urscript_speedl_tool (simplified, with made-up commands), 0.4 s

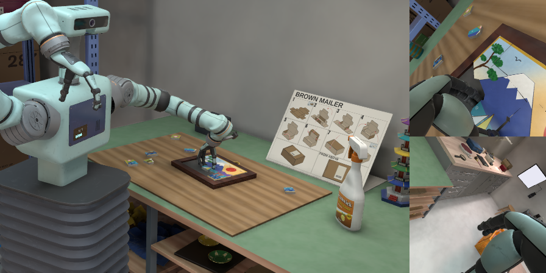R -267 339 1215, 0 100 0, 90 0 -44, 81, tips 13 -10 103, 18 89 104, 3 90 105. L 55 834 2105, 11 99 -11, 68 -15 -72, 47, tips 12 -10 104, 18 -69 105, 4 -70 105. Base. Camera 874, 2 32 95, 100 -5 0

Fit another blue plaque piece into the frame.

right: speedl(in_tool([0.000, 0.000, 0.000, 0.00, 0.00, 0.00]), a=5)
right: rq_move(0)
right: set_thumb([0.000, 0.000, 0.000])
right: set_index([0.000, 0.000, 0.000])
right: set_middle([0.000, 0.000, 0.000])
left: speedl(in_tool([0.000, 0.008, 0.000, 0.00, 0.00, 0.00]), a=5)
left: rq_move(97)
left: set_thumb([0.000, 0.000, 0.000])
left: set_index([0.000, -0.003, 0.000])
left: set_middle([0.000, 0.000, 0.000])
set_base([0.000, 0.000, 0.000])
